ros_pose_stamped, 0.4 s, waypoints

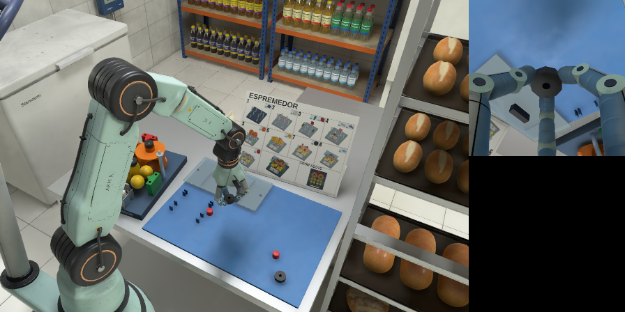R 377 -125 151, 1 -1 -100, -39 92 -1, 25, tips 0 -21 145, 18 11 145, -17 10 145. Base. Camera -308 -531 1022, 65 37 -66, 50 -87 1
pose: {position: {x: 0.3771, y: -0.1254, z: 0.1513}, orientation: {x: -0.201, y: 0.980, z: -0.005, w: 0.002}}
gripper: {position: 0.0255}
thumb: {thumb_x: 0.0000, thumb_y: -0.0213, thumb_z: 0.1454}
index: {index_x: 0.0176, index_y: 0.0111, index_z: 0.1452}
middle: {middle_x: -0.0173, middle_y: 0.0101, middle_z: 0.1454}
base: {forward: 0.0000, left: 0.0000, turn_left: 0.000}

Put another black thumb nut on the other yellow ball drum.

pose: {position: {x: 0.3848, y: -0.0234, z: 0.1729}, orientation: {x: -0.329, y: 0.944, z: 0.000, w: 0.002}}
gripper: {position: 0.0110}
thumb: {thumb_x: 0.0000, thumb_y: 0.0005, thumb_z: 0.1336}
index: {index_x: -0.0064, index_y: -0.0069, index_z: 0.1282}
middle: {middle_x: 0.0086, middle_y: -0.0058, middle_z: 0.1275}
